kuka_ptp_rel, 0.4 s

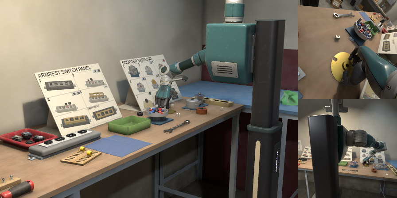R joints 73 46 -100 53 130 -78 -114, 541 -286 1, -1 0 -100, -35 94 0, 24, tips 16 20 107, 16 74 108, 6 43 75, -10 40 66, -21 39 60. Torso joints 728. Base. Camera -605 1492 515, 57 -80 -21, -82 -58 0

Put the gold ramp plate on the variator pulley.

PTP_REL {A1 -0.30, A2 -0.21, A3 0.27, A4 -0.44, A5 -0.12, A6 -0.11, A7 -0.18}
GRIP(23.7)
